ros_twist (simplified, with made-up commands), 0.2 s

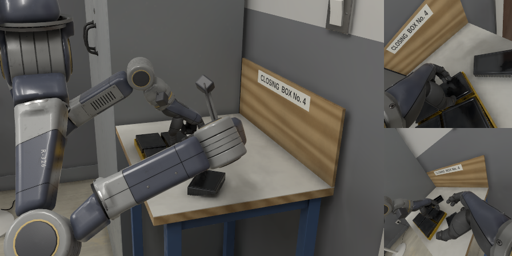R 400 -222 163, -9 89 -45, 99 10 1, 82, tips 15 -2 124, 24 95 126, 6 95 125, -10 40 66, -21 39 60. L 460 -33 47, 1 -1 -100, -98 20 -1, 43, tips 14 -18 124, 24 -75 125, 6 -76 125, -10 -40 66, -21 -39 60. Base. Camera -38 -952 514, 45 81 -37, 88 -48 1

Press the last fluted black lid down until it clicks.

right_twist: {linear: {x: -0.004, y: -0.001, z: 0.002}, angular: {x: 0.00, y: 0.00, z: 0.00}}
right_gripper: {position: 0.082}
right_thumb: {thumb_x: 0.000, thumb_y: 0.000, thumb_z: 0.000}
right_index: {index_x: 0.000, index_y: 0.000, index_z: 0.000}
right_middle: {middle_x: 0.000, middle_y: 0.000, middle_z: 0.000}
right_ring: {ring_x: 0.000, ring_y: 0.000, ring_z: 0.000}
right_little: {little_x: 0.000, little_y: 0.000, little_z: 0.000}
left_twist: {linear: {x: -0.006, y: -0.002, z: 0.000}, angular: {x: 0.00, y: 0.00, z: 0.00}}
left_gripper: {position: 0.045}
left_thumb: {thumb_x: 0.000, thumb_y: 0.009, thumb_z: 0.002}
left_index: {index_x: 0.000, index_y: -0.014, index_z: 0.005}
left_middle: {middle_x: 0.000, middle_y: -0.009, middle_z: 0.004}
left_ring: {ring_x: 0.000, ring_y: 0.000, ring_z: 0.000}
left_little: {little_x: 0.000, little_y: 0.000, little_z: 0.000}
cmd_vel: {linear: {x: 0.000, y: 0.000}, angular: {z: 0.00}}
